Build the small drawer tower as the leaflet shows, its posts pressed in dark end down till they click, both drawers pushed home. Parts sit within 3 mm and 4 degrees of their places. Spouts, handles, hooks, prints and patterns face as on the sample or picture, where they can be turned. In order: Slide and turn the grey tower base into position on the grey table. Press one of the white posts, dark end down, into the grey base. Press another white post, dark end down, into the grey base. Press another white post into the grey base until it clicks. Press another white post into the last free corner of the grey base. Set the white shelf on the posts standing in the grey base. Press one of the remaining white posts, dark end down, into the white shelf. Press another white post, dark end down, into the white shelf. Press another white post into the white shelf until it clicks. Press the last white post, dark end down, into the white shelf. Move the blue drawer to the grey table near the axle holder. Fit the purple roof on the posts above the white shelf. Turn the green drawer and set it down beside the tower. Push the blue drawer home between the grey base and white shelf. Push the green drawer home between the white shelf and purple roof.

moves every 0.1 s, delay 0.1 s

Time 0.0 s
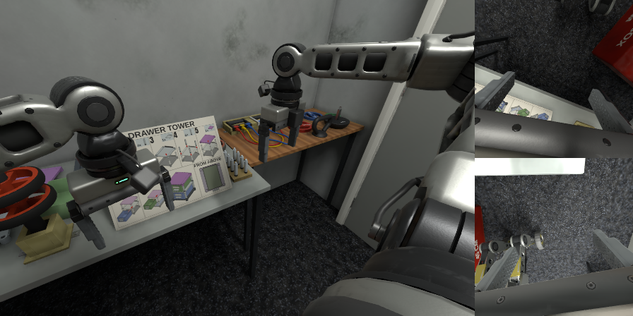C533 R526568356500600500574500567110e587512316 L455576304500600500426500433110e411531247 E458533

hold
E510500
E536500
E569501
E596501
E607501
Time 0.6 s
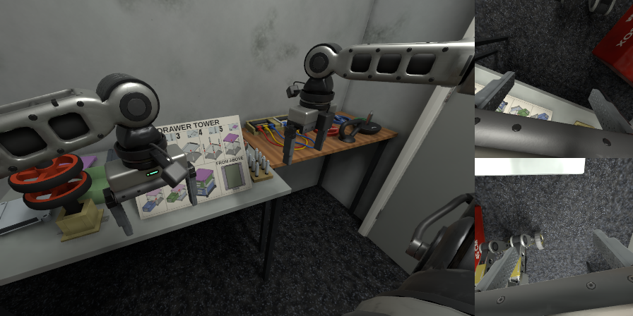C533 R548568349500600500585500553110e601512300 L469576310500600500415500447110e416531262 E468533

E597501
E568501
hold
hold
hold
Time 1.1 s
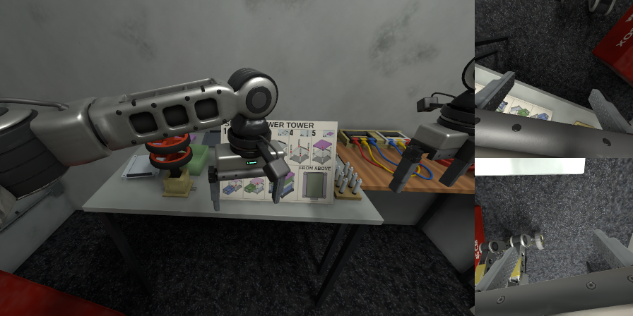C533 R593568320500600500599500516110e622512254 L505575316500600500401500484110e438530292 E491533

hold
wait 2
L497496502
L493491504
L485482507
L479474510
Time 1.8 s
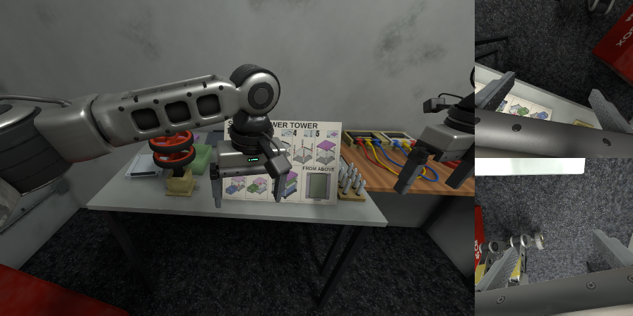C533 R594568319500600500599500515110e622512253 L505574316500600500401500485110e437530293 E492533

L472465514e484477494
L468460517e483469491
L470462515e486472491
L476470512e490475491
L484480509e494482493
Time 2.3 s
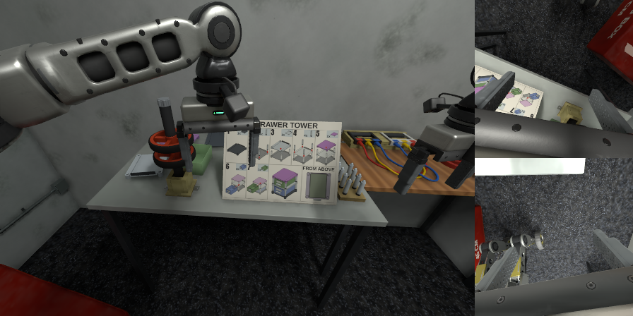C533 R594568319500600500599500515110e622512253 L490556323500600500401500485110e429518289 E492533

L490487506
L495494502
hold
L500500500
hold
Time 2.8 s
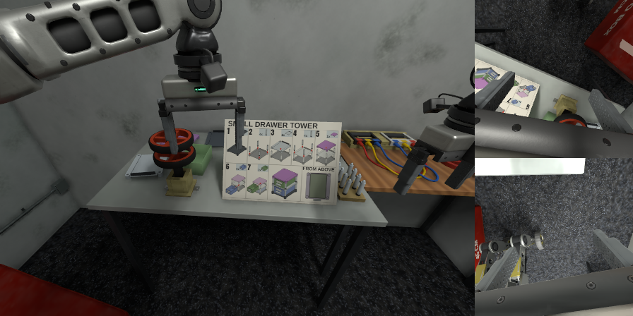C533 R594568319500600500599500515110e622512253 L485550326500600500401500485110e427513287 E492533

hold
R500496500e500496500 L500496500e500496500
R500489500e500489500 L500489500e500489500
R500481500e500481500 L500481500e500481500
R500475500e500477500 L500476500e501477500
R500471500e499475500 L500472500e502475499
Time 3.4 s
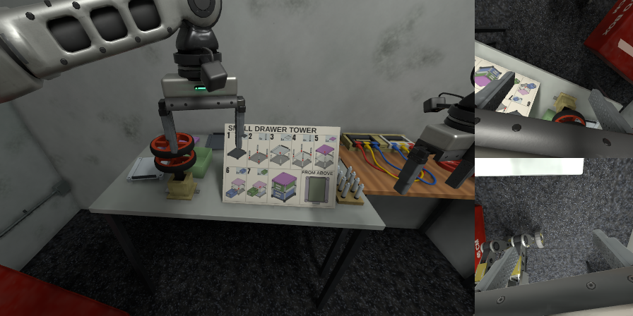C533 R594568319500600500599500515110e622513253 L485549326500600500401500485110e427514287 E492533

R500476500e499478500 L501476500e501478500
R500479500e500479500 L501479500e500479500
R500479500e500479500 L500479500e500479500
R500479500e500479500 L500479500e500479500
R500480500e500479500 L500480500e499479500
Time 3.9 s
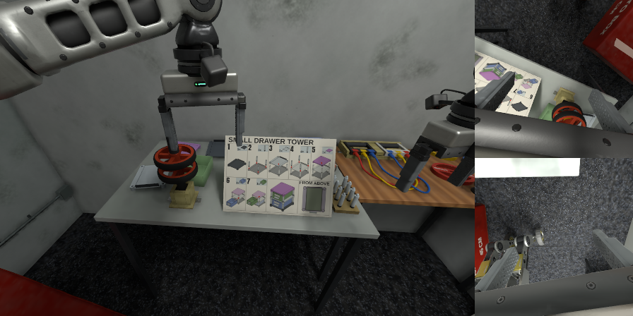C533 R594566319500600500599500515110e622512253 L485548326500600500401500485110e428513287 E492533

R500483500e501480500 L500483500e499480500
R500488500e501484501 L500488500e498484501
L500495500
hold
hold
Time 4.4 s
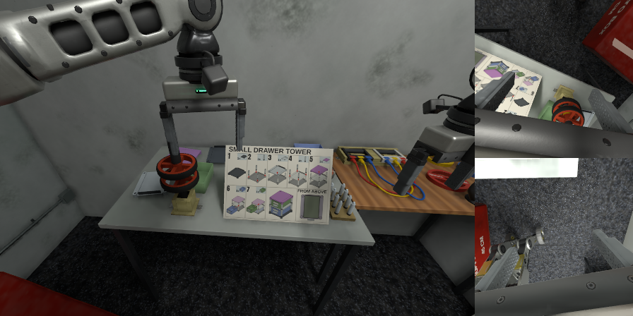C533 R594569319500600500599500515110e623512253 L485550326500600500401500485110e427513287 E492533

hold
hold
B501500500
B507500503
B519500509
B532500515
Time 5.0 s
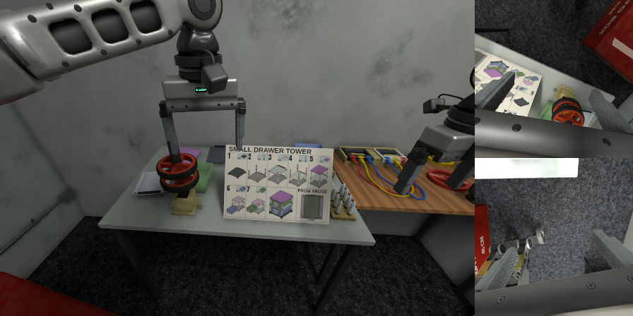C533 R594568319500600500599500515110e622512253 L485550326500600500401500485110e427513288 E492533

B544501520
L499501502 B553501523
R499500501 B560502526
B563502528
B564502529
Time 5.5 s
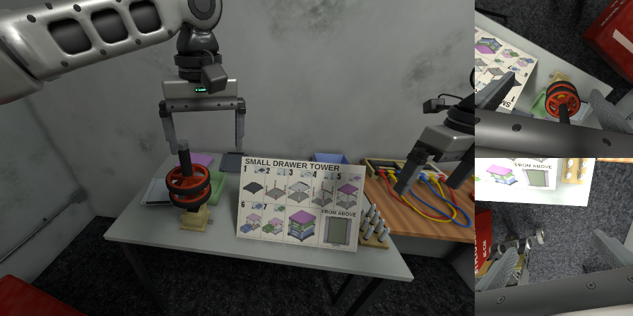C533 R594568319500600500599500515110e622512253 L485550326500600500401500485110e427513287 E492533

L499500500 B563501529
B558501527
B551501523
B542501519
L501499498 B531501514
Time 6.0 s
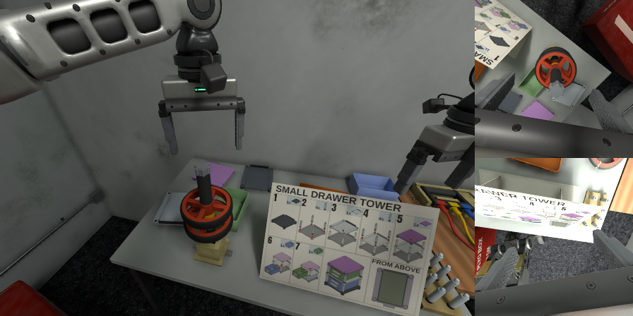C533 R594568319500600500599500515110e622512252 L485550326500600500401500485110e427513287 E492533

B518500509
R501499498
hold
hold
hold
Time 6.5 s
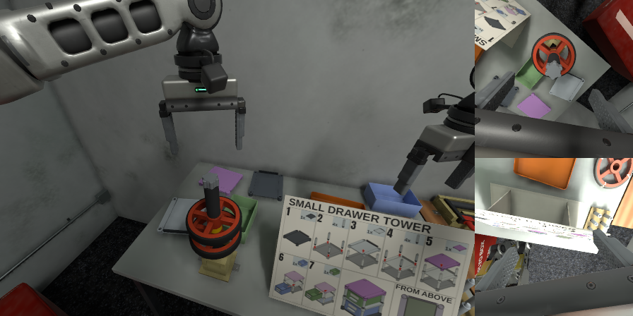C533 R594568319500600500599500515110e622512253 L485550326500600500401500485110e427513287 E492533

hold
hold
hold
B500500499
B500500492
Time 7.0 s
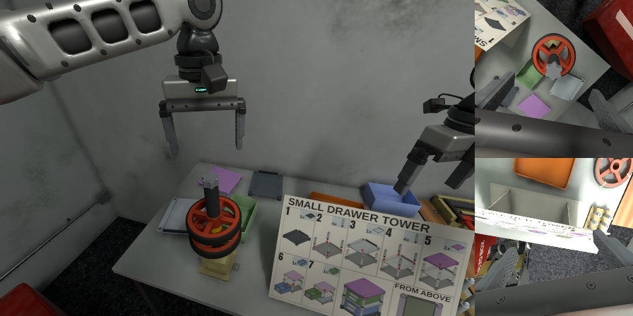C533 R594568319500600500599500515110e623512253 L485550326500600500401500485110e427513287 E492533

B499500481
L501500500 B499500469
R501500499 B499500458
R501500499 L501500500 B499500447
L501500500 B499500438
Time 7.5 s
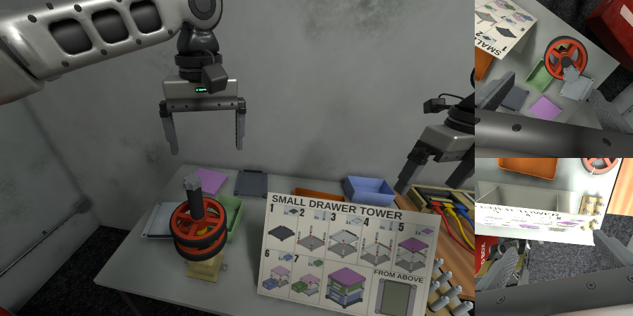C533 R594568319500600500599500515110e622512255 L485550326500600500401500485110e426513286 E492533

R501500499 B499500432
B499500427
B498500423
L501500500 B498500421
B498500421
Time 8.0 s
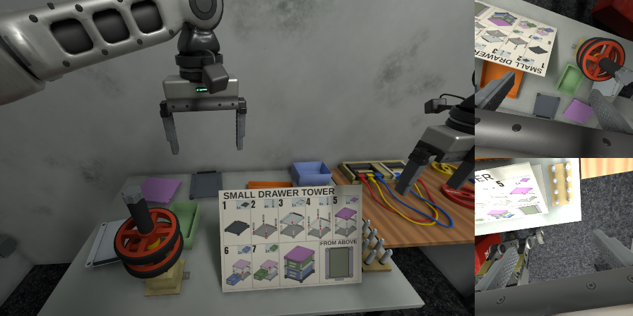C533 R595568319500600500599500515110e622512256 L486550326500600500401500485110e426513285 E492533

B499500424
R500500500 L499500500 B499500429
B499501435
B498501442
B499500451
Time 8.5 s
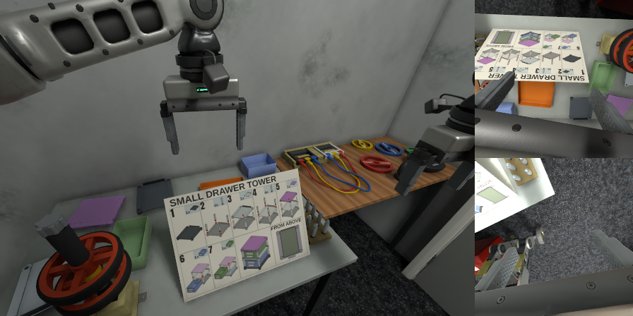C533 R595568319500600500599500515110e622513255 L486550326500600500401500485110e426513286 E492533

B499499461
R499500501 B500500473
R499500501 L499500500 B500500485
R498499501 L497500500 B500500493
L498500500 B501500490
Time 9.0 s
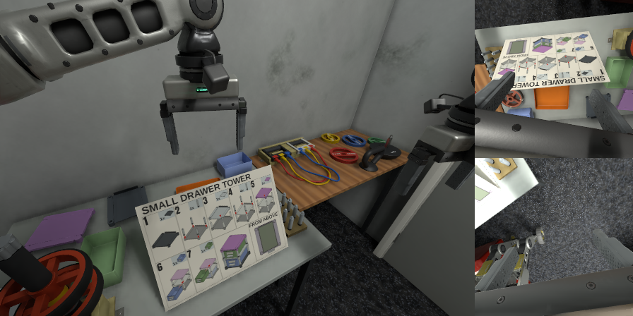C533 R594568319500600500599500515110e623512253 L485550326500600500401500485110e428513287 E492533

B503500480
B506500467
R502501500 B507500455
L501500501 B509500445
R501500499 L502500500 B510499437
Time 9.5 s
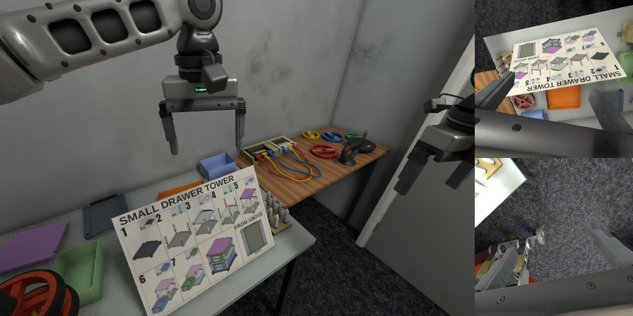C533 R595568319500600500599500515110e622512255 L485550326500600500401500485110e426513285 E492533

B511499430
B512499425
R500500499 B512499422
B513499422
B512499423
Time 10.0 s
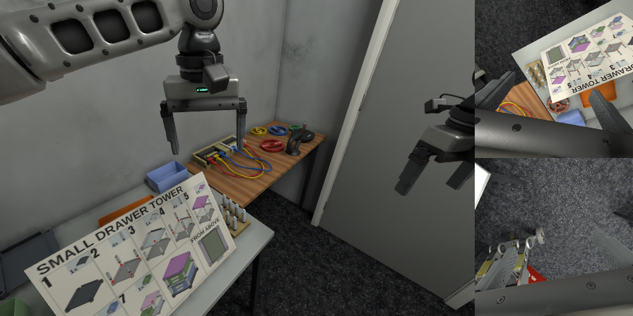C533 R595568319500600500599500515110e622512255 L486550326500600500401500485110e426513284 E492533

B512499425
R500500500 B511499430
B510500437
B508500446
B507500455
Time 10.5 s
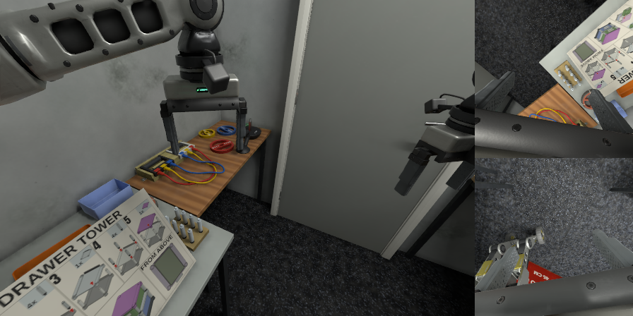C533 R595568319500600500599500515110e622513254 L486550326500600500401500485110e426513285 E492533

R499500500 B506500466
L499500500 B504500477
B502500490
R499499500
L499500500
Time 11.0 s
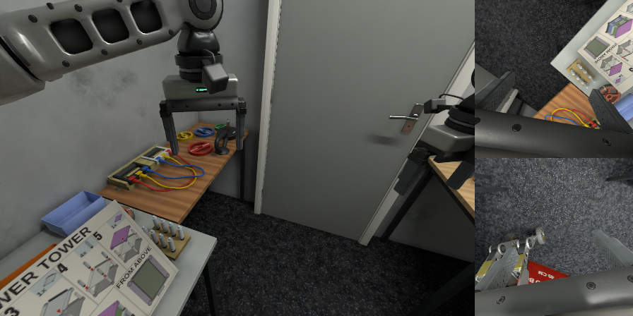C533 R594568319500600500599500515110e623512252 L485550326500600500401500485110e428513287 E492533

hold
L500500500
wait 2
E501500
E513501
E537504
E570507
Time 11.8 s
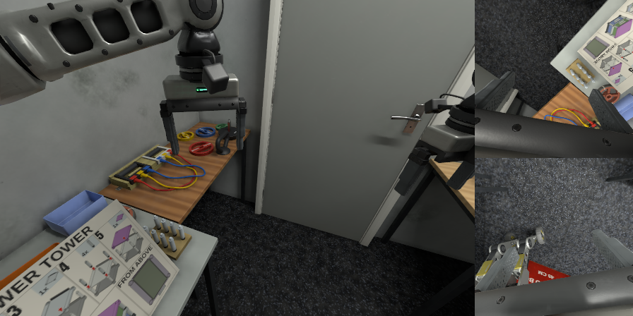C533 R595568318500600500599500514110e623512251 L486550326500600500401500486110e428513288 E493533

E603511
E629514
E644516
E646516
E634515
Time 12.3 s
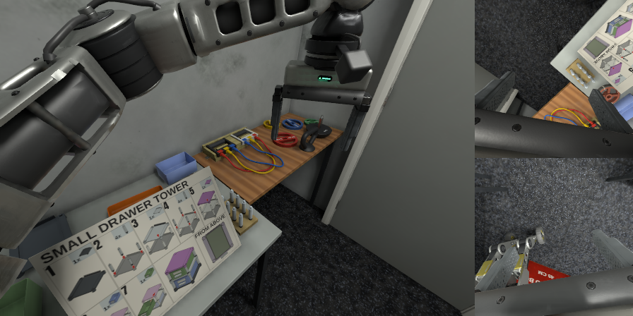C536 R630567258500600500592500462110e620511186 L540548320500600500408500538110e470512316 E523536

E611512
E577508
hold
hold
hold
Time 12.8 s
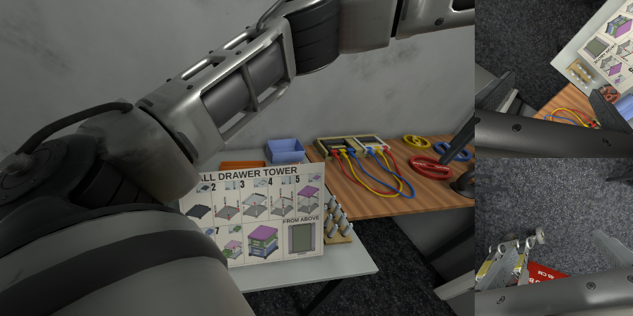C540 R627565185500600500558500419110e581509129 L584547285500600500442500581110e523510319 E555540

hold
hold
hold
hold
L495500504500498500460
L489500510500496500460
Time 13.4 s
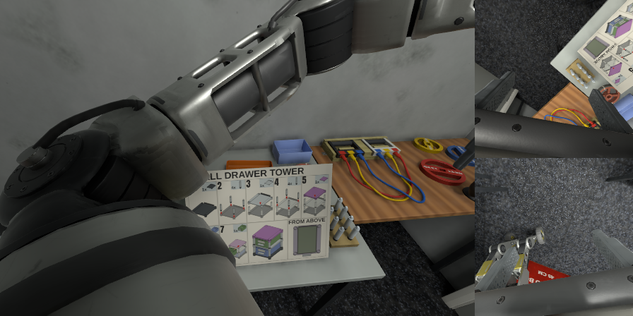C540 R626565182500600500556500417110e579509128 L585547283500600500443500582108e525510318 E556540

L479500519500493500460e477492520
L469500527500490500466e467490526
L459499535500486500500e457496533
L452500541500483500500e450503535
L449500544500482500500e446506532
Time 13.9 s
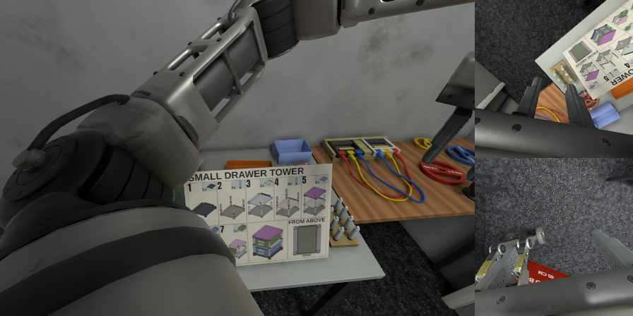C540 R626565182500600500556500417110e579509128 L569547297500600500429500570036e511508330 E556540

L449500545500482501500e443508527
L449499544500482501500e442510522
L449500544500482501500e441512517
L449504544500481501500e441515512
L450509544500481501500e442519507
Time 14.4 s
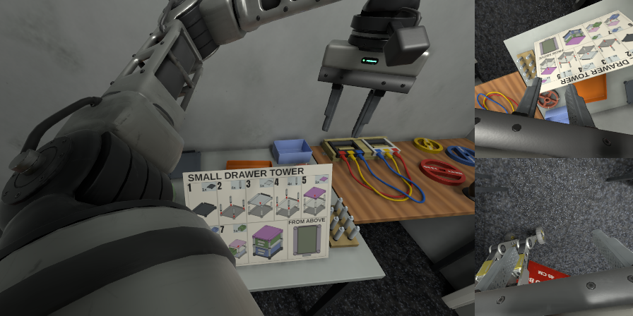C540 R626565182500600500556500417110e579509128 L542547320500600500410500543036e480513343 E556540

L451515543500481500500e443522502
L452522542500481500500e445524497
L454529540500481501500
L457535538501482501500
L461541535501482501500
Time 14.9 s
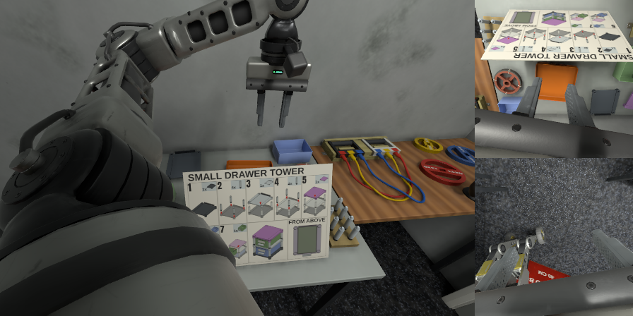C540 R626565182500600500556500417110e579509128 L516558342500600499400500509036e450525343 E556540

L463545532500482500500
L464547531500482500500
L465548531501482500500
L466549530501481500500
L465549530500481500500
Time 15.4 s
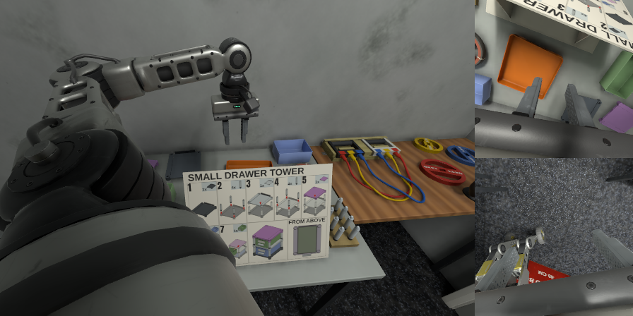C540 R626565182500600500556500417110e579509128 L496583359500600500403500475036e430535335 E556540

L465548531500482500500
L465548531501482500500
L465548530501482500500
L465548530500482500500
L466548530500482500500
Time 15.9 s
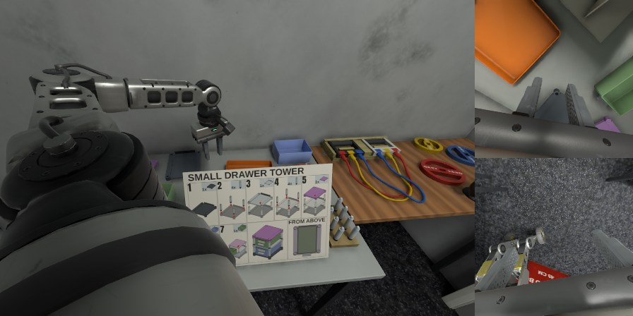C540 R626565182500600500556500417110e579509128 L477610375500600500417500444036e424536330 E556540

L467547529501483500500
L471542526501485500500
L477534522501488500500
L485523515501492500500
L491514509500495500500
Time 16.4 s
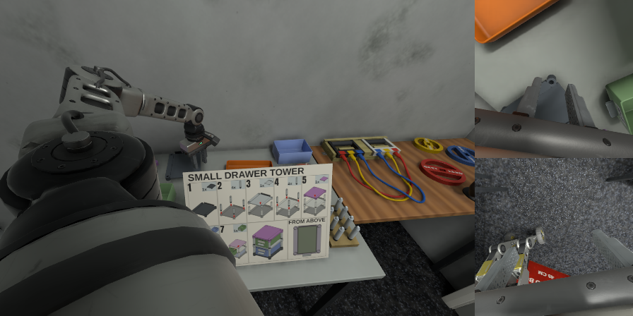C540 R626565182500600500556500417110e579509128 L461632389500600500435500424036e431537335 E556540

L496507504
L499502502
L500500500
hold
L500501500
L501507499
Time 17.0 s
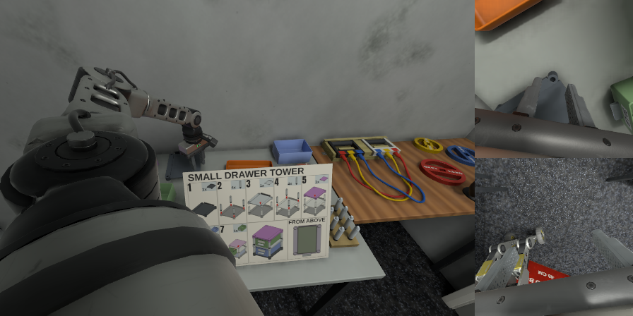C540 R626565182500600500556500417110e579509128 L460634391500600500438500422036e433538337 E556540

L501516499
L502526498
L502531499
L501527499
L500519500501499500500
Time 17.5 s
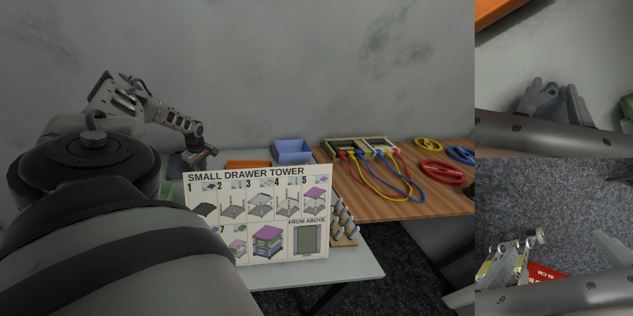C540 R626565182500600500556500417110e579509128 L460646390500600500438500422036e440541340 E556540

L500509500
L500502500500500500500
hold
L500500500
L500500500500500500488
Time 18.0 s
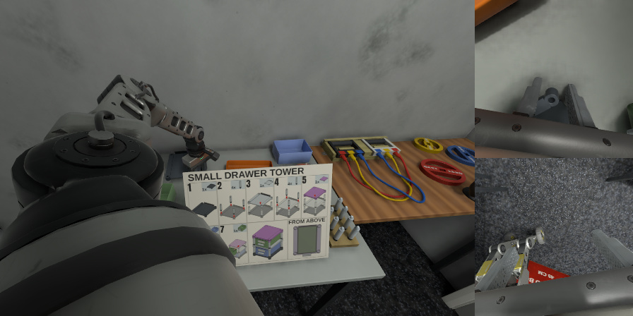C540 R626565182500600500556500417110e579509128 L460649390500600500438500422036e443544341 E556540

L500501500
L500502500
L499502501
L498500502
L498500502
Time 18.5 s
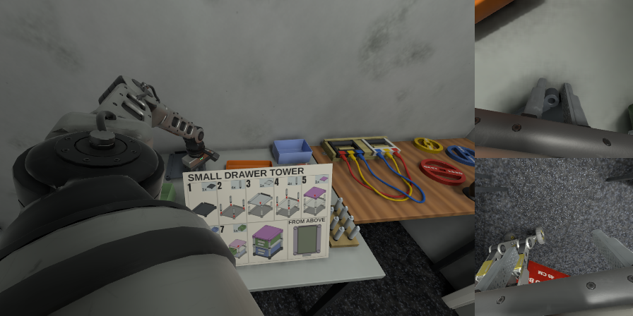C540 R626565182500600500556500417110e579509128 L460650390500600500438500422024e443544341 E556540

hold
hold
hold
L500499500500500499476
hold
hold
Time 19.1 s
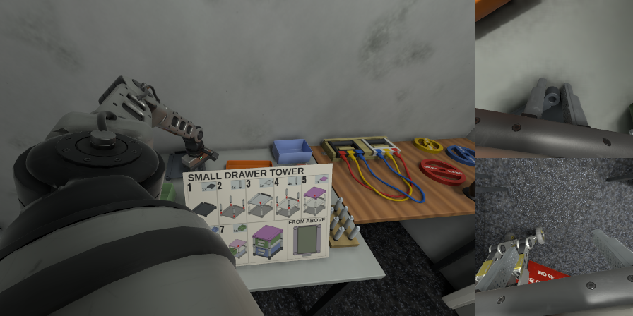C540 R626565182500600500556500417110e579509128 L459650391501600500438501422019e443544341 E556540

hold
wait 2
L500494500
L500488500
L500485501
L500486500500500501500
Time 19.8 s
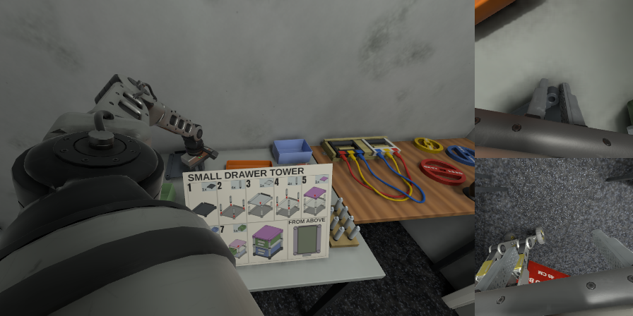C540 R626565182500600500556500417110e579509128 L460647390501600500438501422019e441543341 E556540

L500491500
hold
hold
hold
L500506500
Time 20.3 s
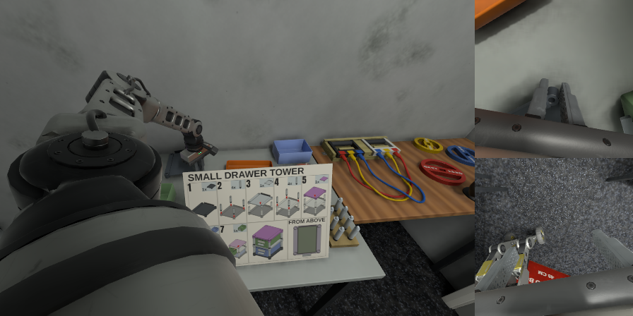C540 R626565182500600500556500417110e579509128 L459643391500600500438500422018e439541340 E556540

L500511500
L500514500
L499514500500500499500
L500509500
hold
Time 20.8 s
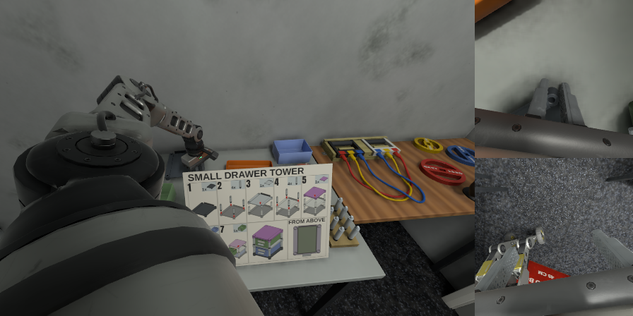C540 R626565182500600500556500417110e579509128 L459649391500600500438501422018e442544341 E556540

hold
L501500500500500500519
hold
L500500500
hold
hold
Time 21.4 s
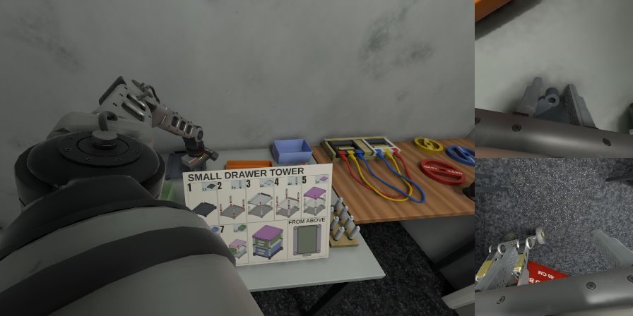C540 R626565182500600500556500417110e579509128 L459650391500600500438500422036e443544341 E556540

hold
L501500500500500500488
L501501500
L500501500
L497500502
hold
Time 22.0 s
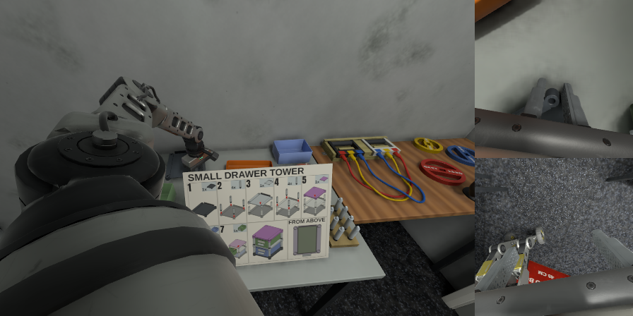C540 R626565182500600500556500417110e579509128 L460650391500600500438500422024e443545341 E556540

hold
hold
L500500500500500500476
hold
hold
